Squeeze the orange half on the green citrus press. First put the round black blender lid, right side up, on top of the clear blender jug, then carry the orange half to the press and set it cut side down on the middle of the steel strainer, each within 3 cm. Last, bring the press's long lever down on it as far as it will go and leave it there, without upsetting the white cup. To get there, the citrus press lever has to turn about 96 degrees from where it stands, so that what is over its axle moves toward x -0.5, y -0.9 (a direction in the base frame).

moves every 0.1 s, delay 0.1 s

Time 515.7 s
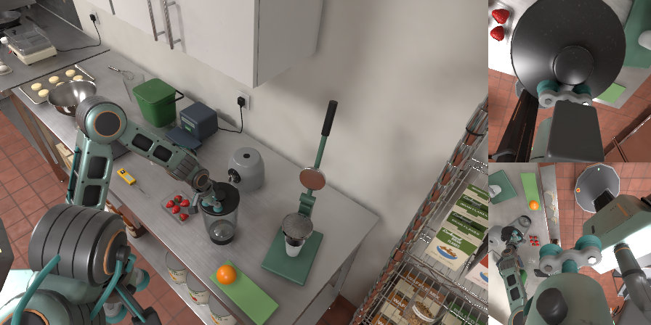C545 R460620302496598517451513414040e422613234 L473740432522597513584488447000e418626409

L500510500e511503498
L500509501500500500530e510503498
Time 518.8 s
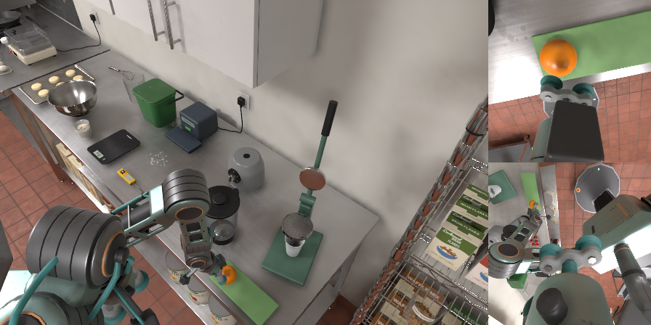C545 R460620302496598517451513414040e422613234 L480779389532594513534501406040e470650371

L508522503
L504516501
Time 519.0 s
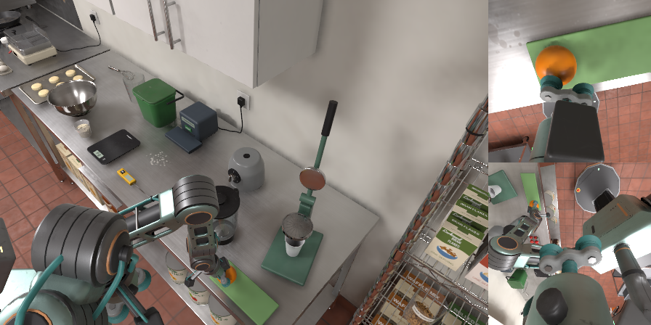C545 R461620302496598517451513414040e422613234 L483785389532594512534501406000e474656372

L501508500
hold
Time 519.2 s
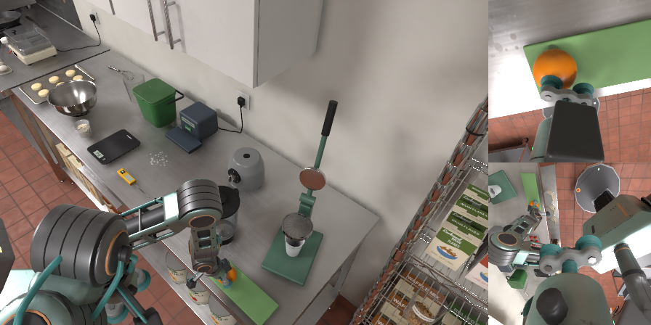C545 R460620302496598517451513414040e422613234 L483787390532594513534501406000e476659373

hold
hold
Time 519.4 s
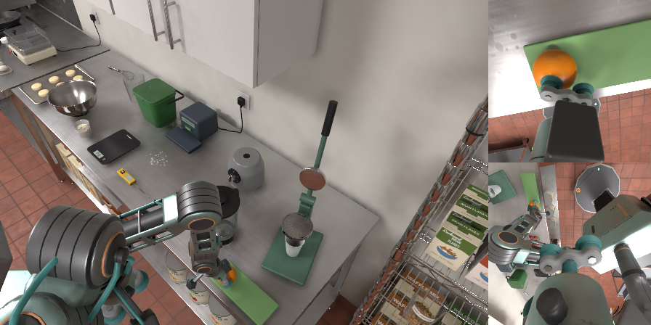C545 R460620301496598517451513414040e422613234 L483787390532594514535503406000e476660371

L501489500
L503473501
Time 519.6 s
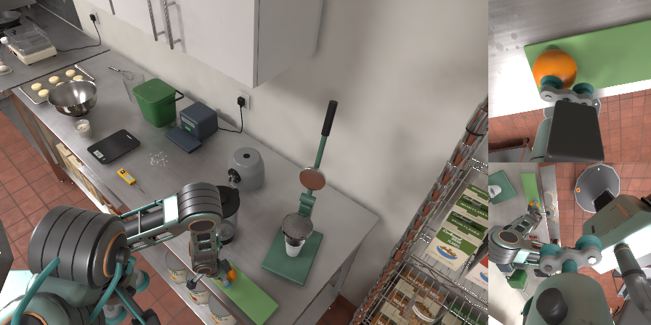C545 R460620302496598517451513414040e422613234 L483787390531594515535503406000e476660371

L509459503
L513452505
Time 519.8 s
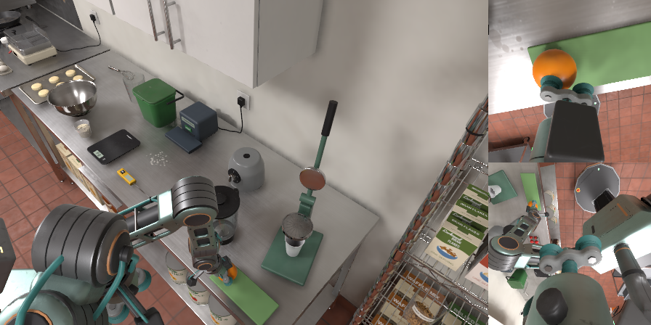C545 R461620302496598517451513414040e422613234 L484780390531594514535503406000e473655371

L517449506
L519449506
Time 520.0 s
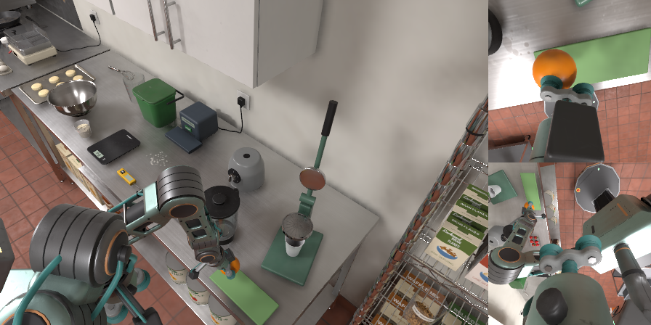C545 R460620302496598517451513414040e422613234 L487770391531594514535503406000e467645370

L520450507
L521450508
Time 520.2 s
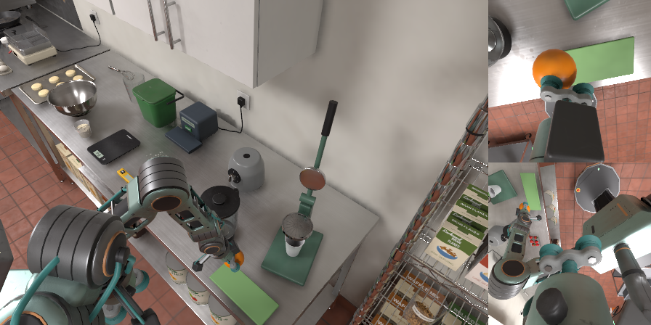C545 R460620301496598517451513414040e422613234 L491762392531594515535503406000e460637368

L524452509
L528456511
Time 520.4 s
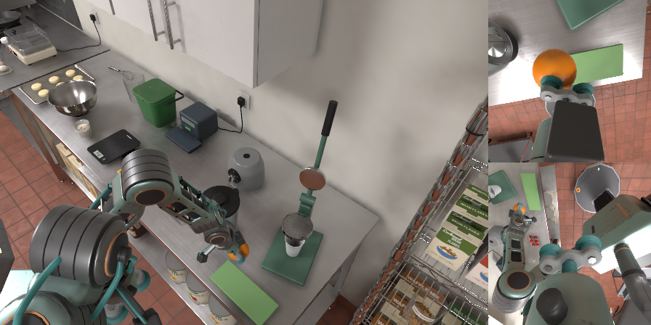C545 R461620302496598517451513414040e422613234 L496749394531594515535503406000e453630367

L535463513
L541471515
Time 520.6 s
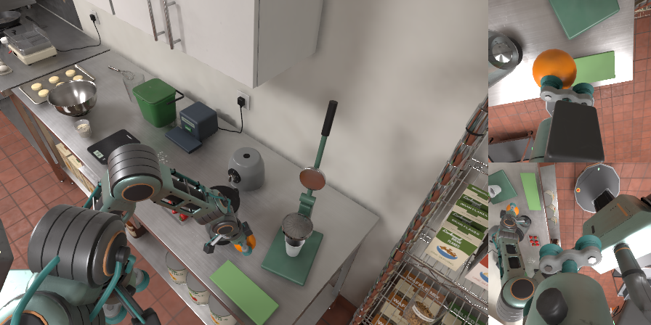C545 R460620302496598517451513414040e422613234 L502740397531594515535503406000e448626366

L546481518
L550489519
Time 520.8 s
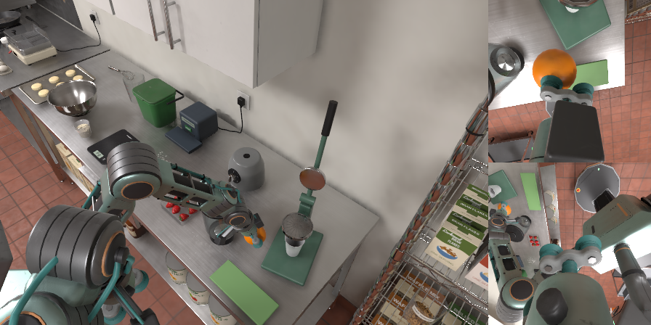C545 R460620301496598517451513414040e422613234 L509736399531594515535503406000e447626367

L551496520
L550500519
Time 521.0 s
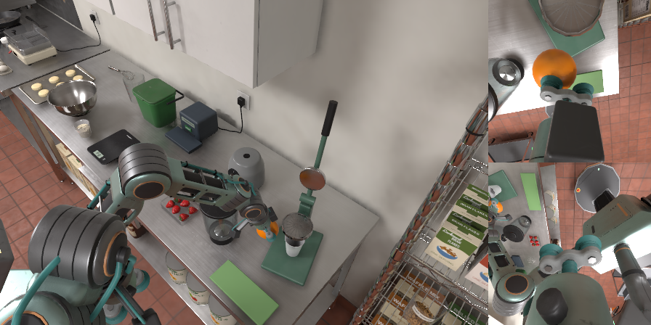C545 R460620302496598517451513414040e422613234 L519733403530594514535503406000e451629370

L548504518
L544506517
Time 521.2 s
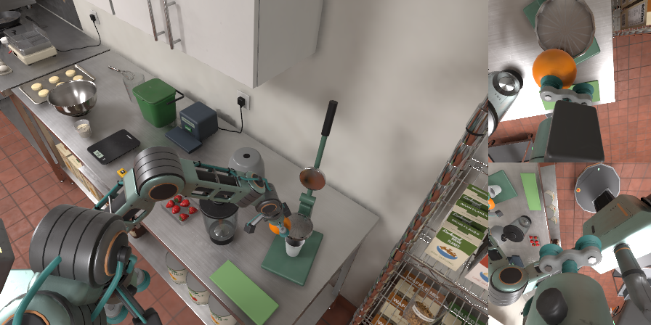C545 R460620302496598517451513414040e422613234 L532734408530594514535503406000e457635373

L534510513
L522512509
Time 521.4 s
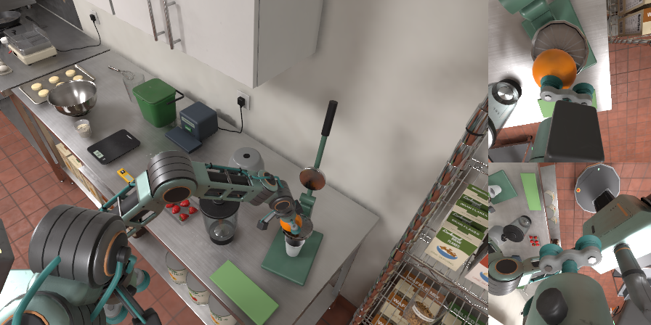C545 R460620302496598517451513414040e422613234 L541735411530594515535503406000e462641376

L510509504
hold
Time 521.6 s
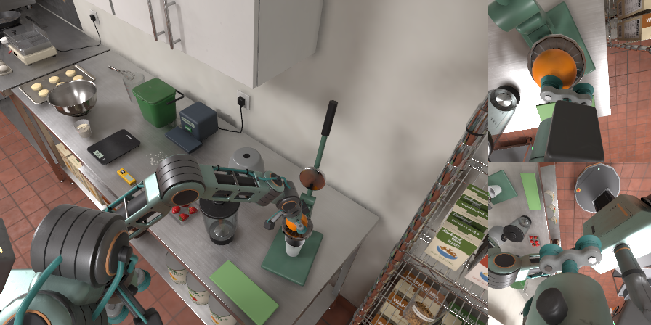C545 R461620302496598517451513414040e422613234 L545737412530594515535503406000e466645378

hold
hold
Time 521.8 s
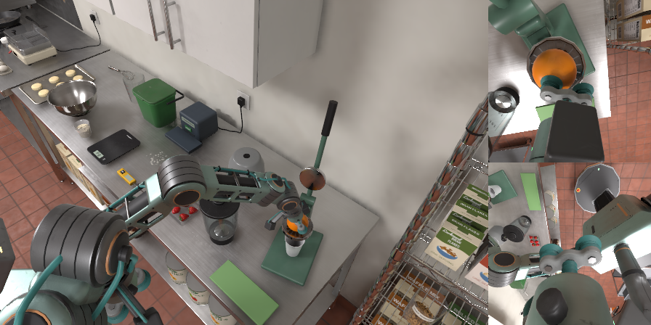C545 R461620302496598517451513414040e422613234 L545738413531594515535503406000e466646379

L500500500497501499500
L501501500496501499500
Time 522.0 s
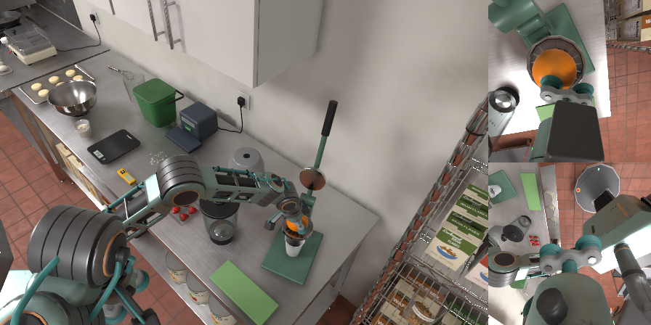C545 R460620302496598517451513414040e422613234 L545738412531594515535503406000e466646379

L501504501
L500509501497501498500
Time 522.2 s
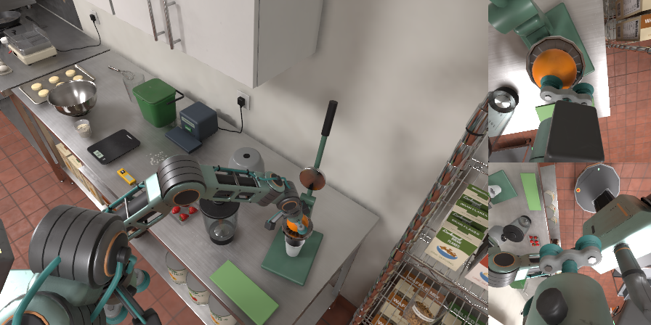C545 R461620302496598517451513414040e422613234 L545738412531594514535502406000e466646379

L500512500
L500512500
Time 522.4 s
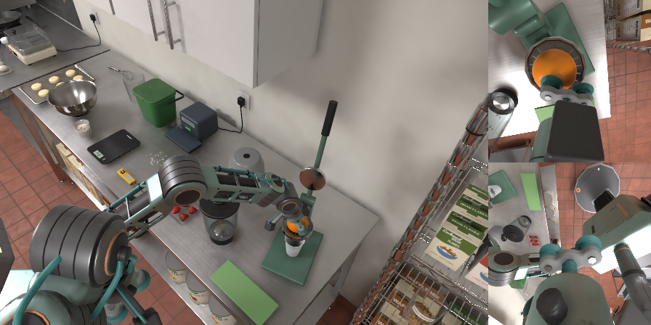C545 R460620302496598517451513414040e422613234 L545741413532594513535502406000e467647380

L500508500499500500530
L500504500
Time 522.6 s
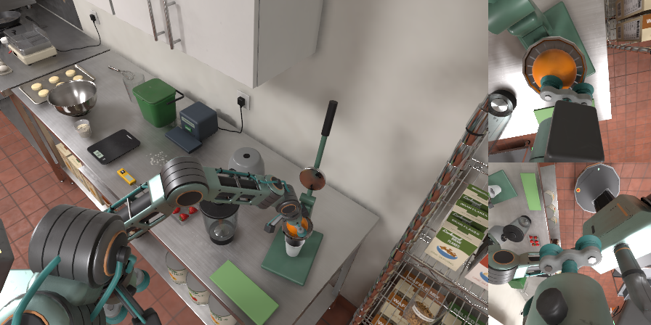C545 R460620302496598517451513414040e422613234 L545743413532594514535502406000e468648380

hold
hold
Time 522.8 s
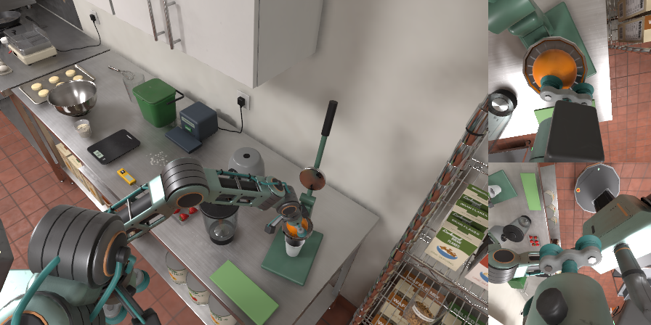C545 R460620302496598517451513414040e422613234 L545743412531594515535503407040e468649379

hold
hold
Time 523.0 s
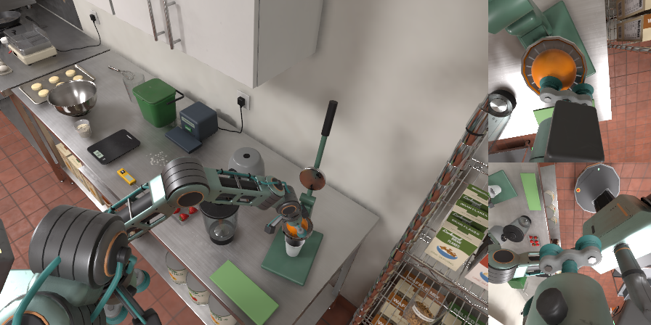C545 R460620302496598517451513414040e422613234 L546744413532594513535502406040e468649380

hold
hold
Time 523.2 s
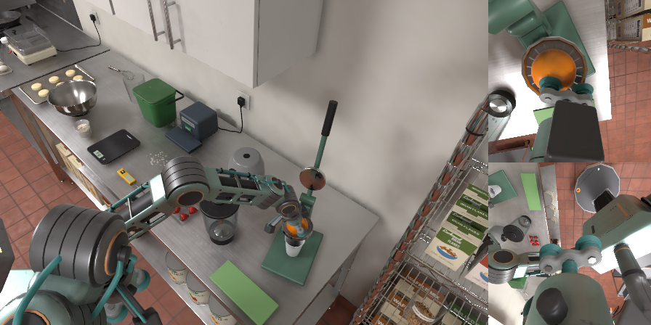C545 R460620302496598517451513414040e422613234 L545744413532594513535501406040e468649380

L497486499
L495471499501500498500
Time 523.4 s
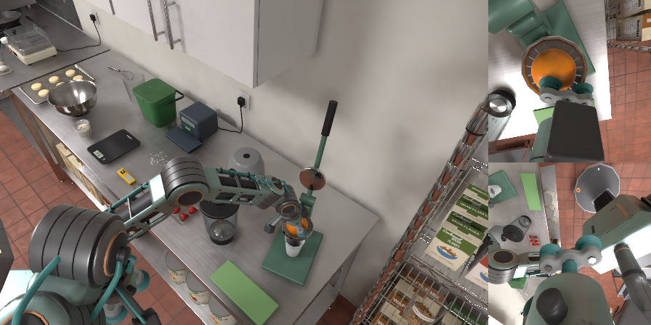C545 R460620302496598517451513414040e422613234 L545743413532594513535501406040e468649381

L498461504502500491500
L504460510503499485500
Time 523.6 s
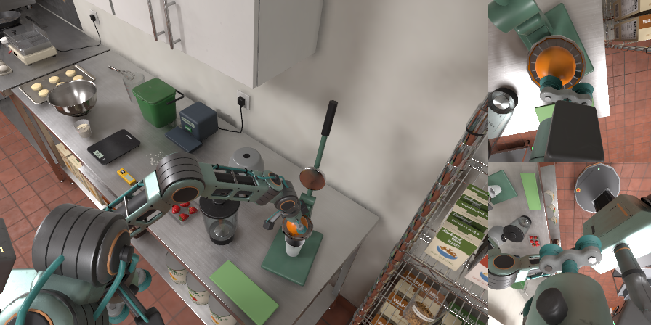C545 R461620302496598517451512414040e422613234 L545738413533594513535501406040e465645380

L508463515504499482500e484483500
L511467517504499482500
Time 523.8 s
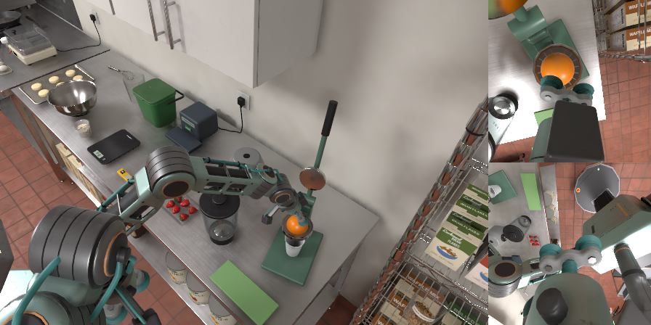C545 R460620301496598517451513414040e422613234 L546728415545588516535499407040e461640380

L513469517504498481500
L512470517504498481500
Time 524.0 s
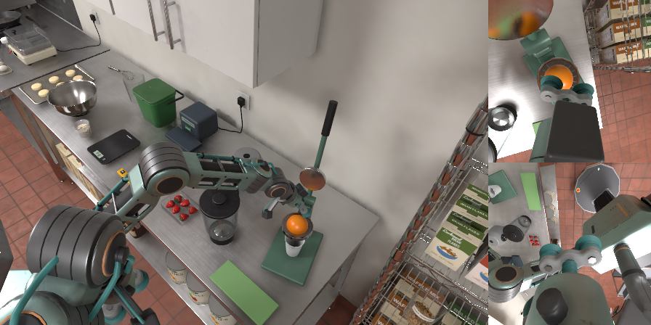C545 R460620302496598517451513414040e422614234 L548721419556581519536497407040e458638380

L511469516504499481500
L511468516504499481500
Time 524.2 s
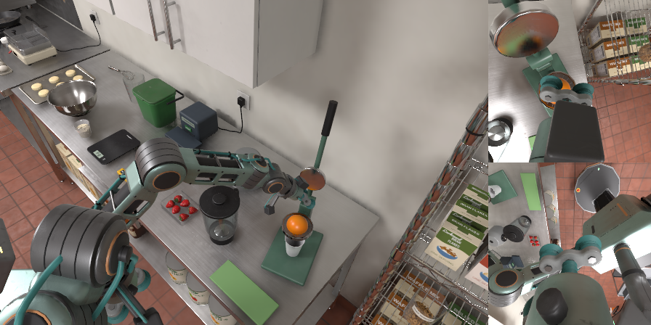C545 R461620302496598517451513414040e422614234 L550717421564574521536495407040e456636381

L511468516504498481500
L512469517504498481500
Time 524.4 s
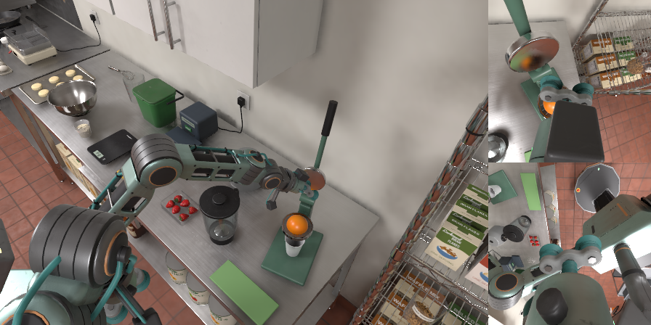C545 R460620302496598517451513414040e422614234 L553708425575562524536492407040e454634383

L513469517504499480500
L516471517504499480500
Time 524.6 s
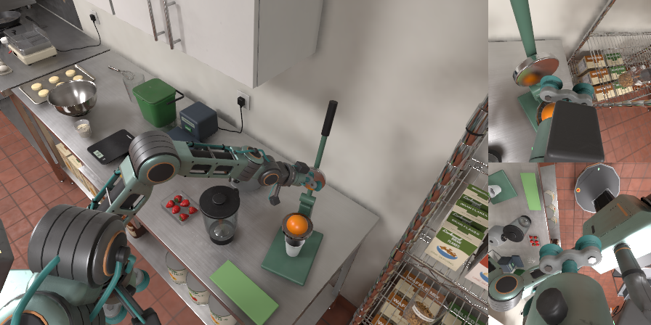C545 R460620302496598517451513414040e422614234 L556702429582550526536490407040e453634385

L523475518504499481500
L532480518504499482500
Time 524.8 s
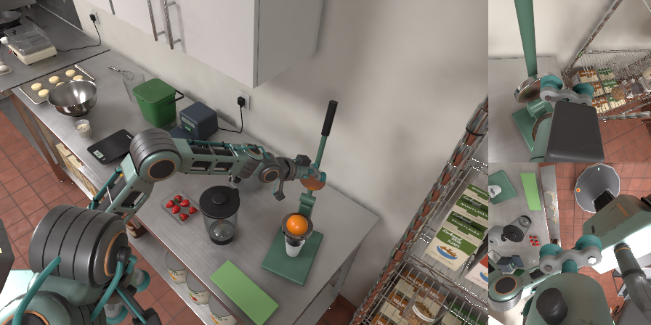C545 R460620302496598517451513414040e422614234 L560696433588537528535487407040e452634387

L537489516503499485500
L538498513502499490500
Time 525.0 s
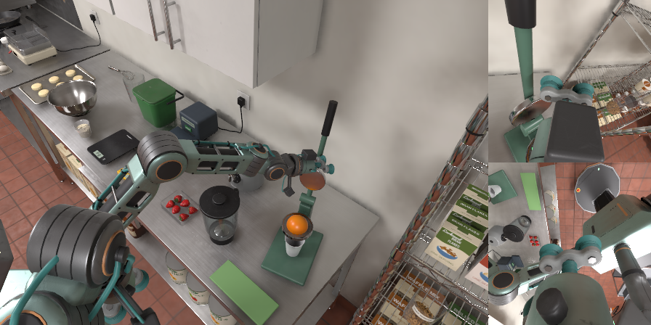C545 R460620302496598517451513414040e422614234 L567692436592525530534485407040e455638390

L533503510501499494500
L525503507
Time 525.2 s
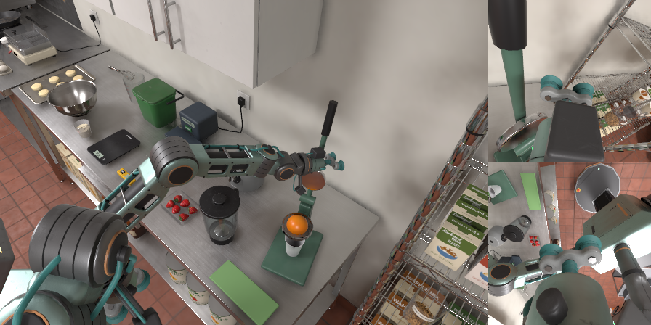C545 R461620302496598517451513414040e422614234 L575692439593520530534484407040e460645392

L512502504
L503500501
